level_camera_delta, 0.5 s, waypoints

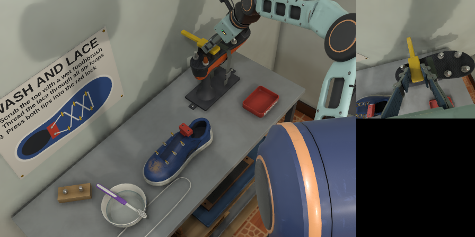R 43 893 981, -41 83 38, 67 -1 74, 33. Base. Camera 1132, -6 79 61, 100 7 0

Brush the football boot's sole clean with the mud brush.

R506504489501500501467 B500500500
